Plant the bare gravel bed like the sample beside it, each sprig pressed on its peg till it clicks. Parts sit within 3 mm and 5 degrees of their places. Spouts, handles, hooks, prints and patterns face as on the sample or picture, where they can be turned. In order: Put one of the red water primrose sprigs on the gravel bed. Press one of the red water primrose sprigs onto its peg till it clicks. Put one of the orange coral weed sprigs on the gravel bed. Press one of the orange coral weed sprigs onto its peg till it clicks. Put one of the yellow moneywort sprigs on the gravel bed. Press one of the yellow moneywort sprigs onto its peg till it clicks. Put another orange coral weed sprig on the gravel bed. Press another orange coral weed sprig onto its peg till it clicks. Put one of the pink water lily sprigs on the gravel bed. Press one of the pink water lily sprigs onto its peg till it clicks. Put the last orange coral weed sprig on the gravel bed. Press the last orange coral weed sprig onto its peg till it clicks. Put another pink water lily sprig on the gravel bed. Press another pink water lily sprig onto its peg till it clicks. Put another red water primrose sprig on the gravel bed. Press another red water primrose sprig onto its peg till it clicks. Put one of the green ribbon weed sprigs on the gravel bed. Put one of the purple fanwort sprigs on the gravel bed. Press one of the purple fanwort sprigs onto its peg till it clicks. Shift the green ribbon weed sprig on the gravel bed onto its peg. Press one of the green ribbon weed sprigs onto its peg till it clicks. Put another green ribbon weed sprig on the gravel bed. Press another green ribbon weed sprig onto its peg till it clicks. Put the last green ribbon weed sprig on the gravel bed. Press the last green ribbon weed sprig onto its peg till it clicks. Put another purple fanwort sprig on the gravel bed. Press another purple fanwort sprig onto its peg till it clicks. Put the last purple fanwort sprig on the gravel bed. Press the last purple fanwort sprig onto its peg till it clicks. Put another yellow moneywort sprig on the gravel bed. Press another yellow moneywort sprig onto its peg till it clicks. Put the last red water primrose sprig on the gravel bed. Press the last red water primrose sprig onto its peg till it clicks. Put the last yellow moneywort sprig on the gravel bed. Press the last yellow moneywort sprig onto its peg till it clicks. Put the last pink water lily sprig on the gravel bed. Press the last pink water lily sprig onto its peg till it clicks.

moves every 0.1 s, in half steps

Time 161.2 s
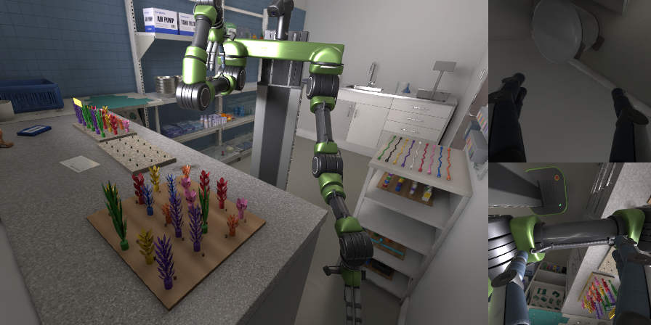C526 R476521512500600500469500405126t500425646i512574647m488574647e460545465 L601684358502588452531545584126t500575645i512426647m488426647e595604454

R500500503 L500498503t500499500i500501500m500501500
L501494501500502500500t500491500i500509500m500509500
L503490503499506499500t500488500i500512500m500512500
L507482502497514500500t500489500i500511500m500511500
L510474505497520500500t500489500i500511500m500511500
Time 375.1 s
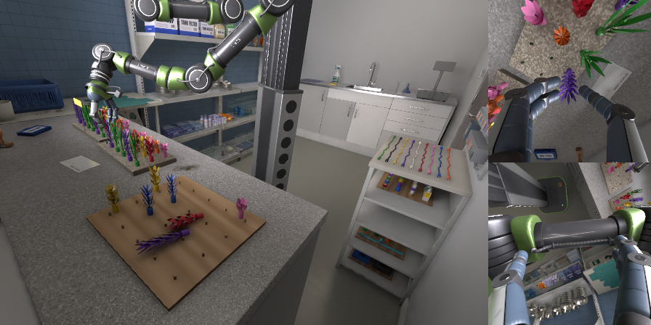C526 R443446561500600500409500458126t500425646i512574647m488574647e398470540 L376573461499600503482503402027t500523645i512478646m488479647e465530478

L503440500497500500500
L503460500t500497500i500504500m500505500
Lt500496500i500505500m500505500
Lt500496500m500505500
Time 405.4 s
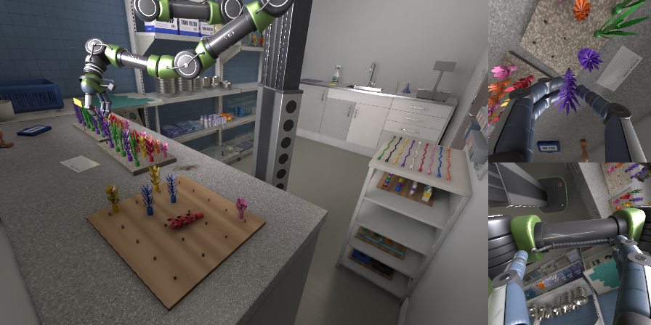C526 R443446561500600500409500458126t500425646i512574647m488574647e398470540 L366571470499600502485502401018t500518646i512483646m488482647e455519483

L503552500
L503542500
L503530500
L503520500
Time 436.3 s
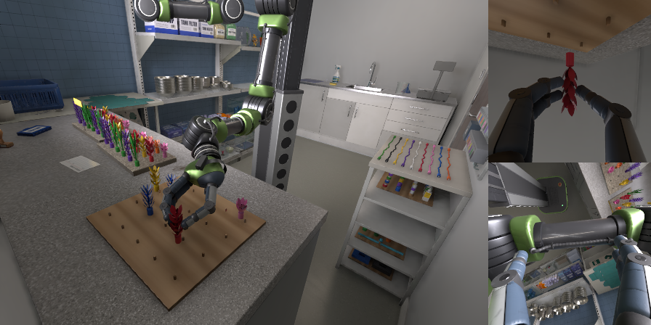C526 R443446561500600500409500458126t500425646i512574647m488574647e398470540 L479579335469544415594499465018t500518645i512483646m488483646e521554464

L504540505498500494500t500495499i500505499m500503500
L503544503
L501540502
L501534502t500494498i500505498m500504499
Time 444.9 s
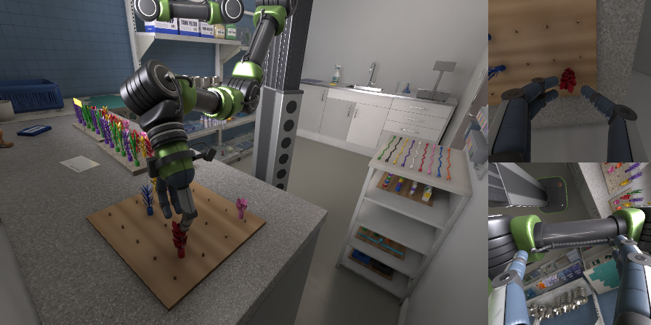C526 R443446561500600500409500458126t500425646i512574647m488574647e398470540 L479578334500600500562500422033t500525645i512475646m488476647e504534425

L501538504i500509500m500505500
L500526503t500495500i500504500m500505500
L500516503t500495500i500504500m500505500
Lt500496500i500504500m500505500
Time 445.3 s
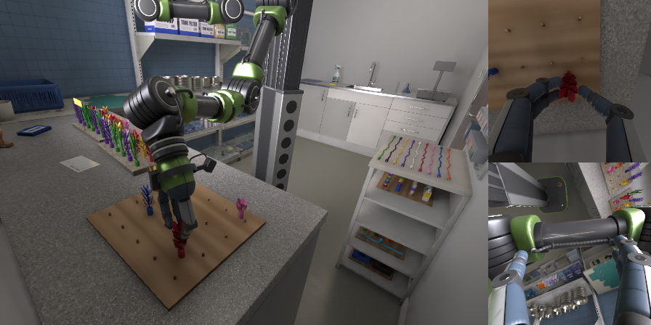C526 R443446561500600500409500458126t500425646i512574647m488574647e398470540 L479583334500600500562500422023t500521645i512481646m488481647e505535426

Lt500499500i500501500m500501500
Lt500497498i500503499m500503498
Lt500494498i500504499m500505498
Lt500496498i500503499m500504498
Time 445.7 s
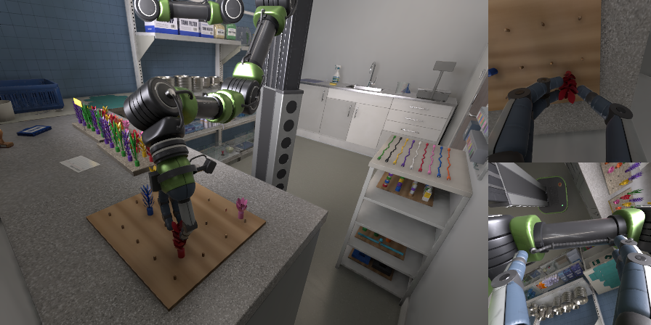C526 R443446561500600500409500458126t500425646i512574647m488574647e398470540 L479584334500600500562500422020t500519645i512482646m488482646e505535426

Lt500497499m500504499
hold
L503496503
L503484503
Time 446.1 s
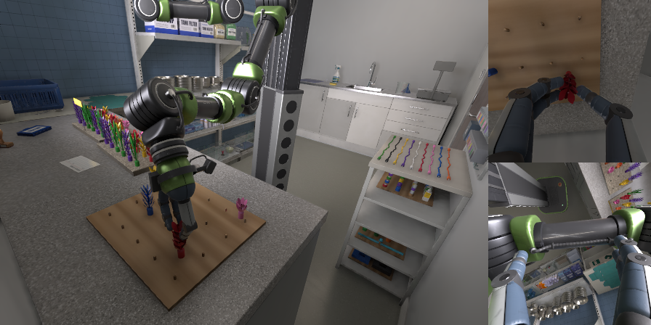C526 R443446561500600500409500458126t500425646i512574647m488574647e398470540 L479584334500600500562500422019t500518644i512483646m488482646e505535426

L503468503
L500444503
L499422506
L490402519500502500500
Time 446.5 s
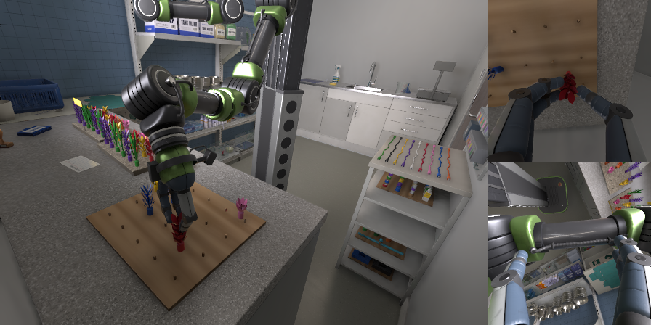C526 R443446561500600500409500458126t500425646i512574647m488574647e398470540 L479577334500600500562500422018t500518644i512483646m488482646e504535425

L479390535500504500500
L461394563500506500500
L444408587500510500500t500497500m500504499
L431428608503514500500t500496499i500502499
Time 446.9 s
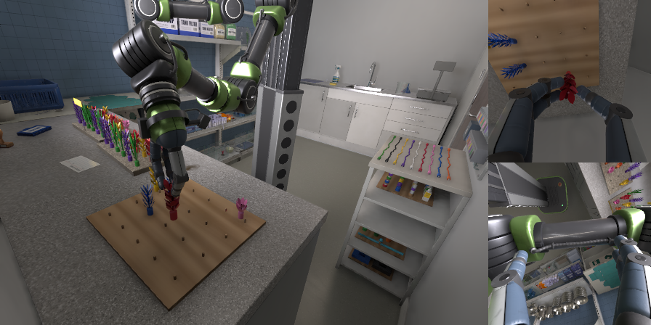C526 R443446561500600500409500458126t500425646i512574647m488574647e398470540 L474561341500600499560499420018t500518644i512484646m488482646e502535427

L422446620503516500500t500495499i500503499m500505499
L419464625503518500500
L416474628500520500500
L414480629500522500500m500506498
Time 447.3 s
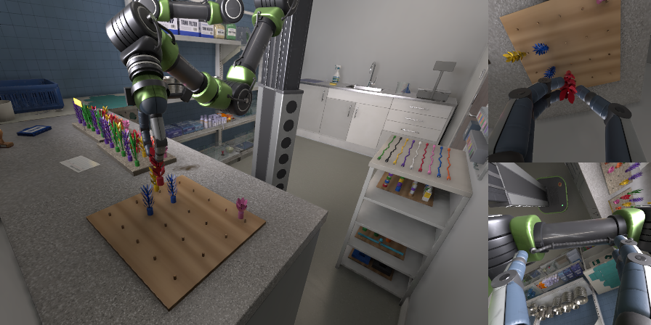C526 R443446561500600500409500458126t500425646i512574647m488574647e398470540 L461554360500600500552500415017t500517644i512484646m488483646e498539436

L414482629500522500500
L416482631503524500500
L414482629503524500500
L417482629500528500500t500497500m500504499
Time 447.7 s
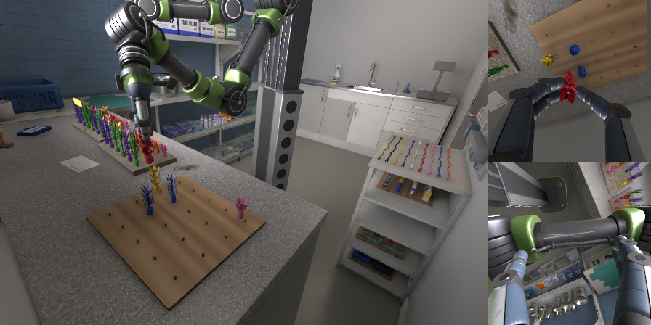C526 R443446561500600500409500458126t500425646i512574647m488574647e398470540 L447551380500600500541500409016t500517644i512484645m488483646e494542446

L416482628498530501500t500496499m500505499
L417484629495532504500t500498499i500501500m500504499
L417484629495532504500
L417484629494532505500
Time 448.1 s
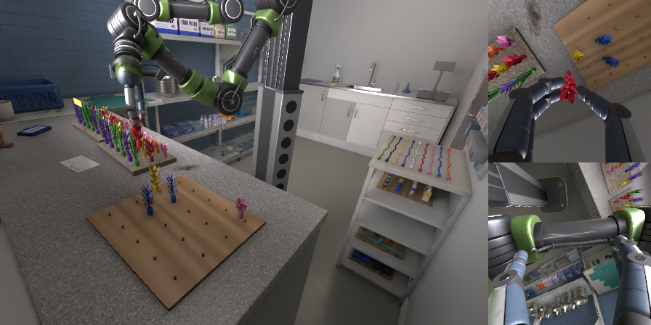C526 R443446561500600500409500458126t500425646i512574647m488574647e398470540 L433549400499600498525498403017t500518645i512484646m488483646e490543455

L416484628495532504500i500501500
L414484629495532504500
L416484628498530504500
L416482628498530504500
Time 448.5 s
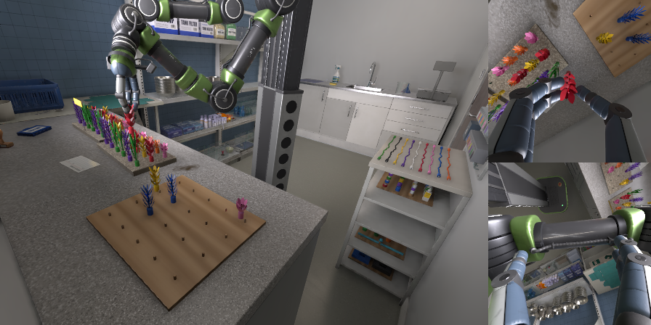C526 R443446561500600500409500458126t500425646i512574647m488574647e398470540 L420547420497600495508495400017t500518644i512484646m488483646e485543464

L416482628498528504500
L416482628500526503500
L417484629501524502500
L416486628501522502500
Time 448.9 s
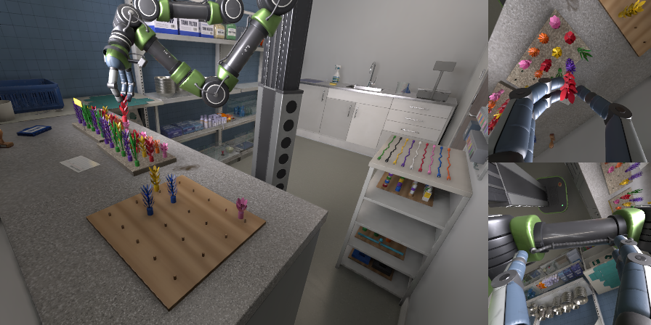C526 R443446561500600500409500458126t500425646i512574647m488574647e398470540 L406544440495600495494494400017t500518644i512484646m488483646e479541472

L416492628503520500500
L416504625505516496500
L420522620508512494500
L431552605508504491500
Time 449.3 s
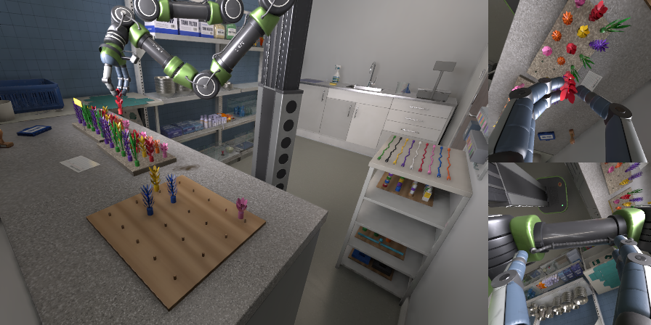C526 R443446561500600500409500458126t500425646i512574647m488574647e398470540 L392544460496600497484496401017t500518644i512484646m488483646e471535479

L445580584508500491500t500497499i500502499
L466598553508498494500t500496499i500503499m500505498
L483602530
L496592511t500495499m500506498
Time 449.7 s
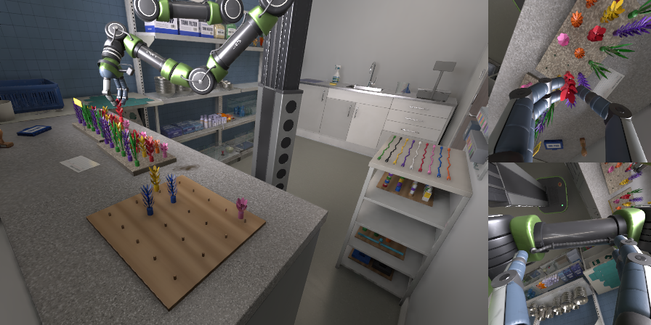C526 R442446562500600500409500458126t500425646i512574647m488574647e398470540 L385558471501600501484501401017t500518645i512485646m488483646e468533483

L503576503
L503554500t500498500i500501500m500504499
L503538500
L503524500
